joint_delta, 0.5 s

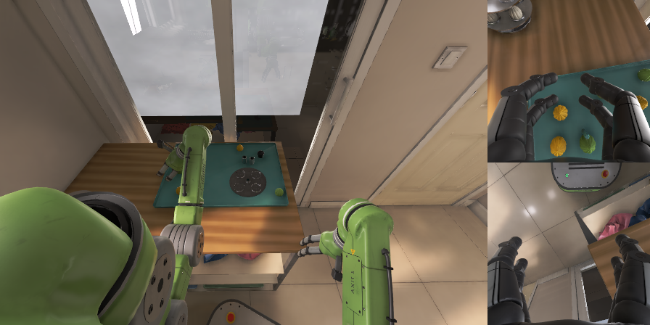R joints -15 -50 93 75 105 165 30, 369 -120 60, 0 0 -100, 0 100 0, 126, tips 18 -74 147, 18 74 147, -18 74 147, -18 -74 147. L joints 23 -16 78 56 88 133 -75, 414 519 122, -16 64 -75, 97 24 0, 31, tips 18 24 147, 18 -23 146, -18 -23 147, -18 24 146. Torso joints 638. Base. Head 25 46. Camera 105 35 667, 63 29 -72, 42 -91 0

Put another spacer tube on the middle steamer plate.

R500499500500500500500500 L398647425401543520528501t500500500m500500500r500500500 B500500500 E499500
